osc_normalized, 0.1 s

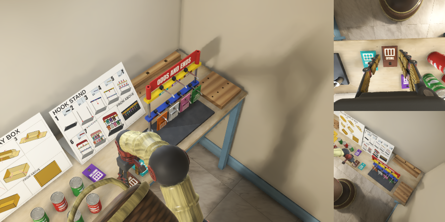R 514 -27 66, 1 0 -100, -25 97 -1, 61. Base. Camera -220 281 1481, 53 -35 -78, -54 -84 1

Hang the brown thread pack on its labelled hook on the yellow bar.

[0.002, 0.002, -0.017, 0.000, 0.000, 0.000, 0.08, 0.000, 0.000, 0.000]
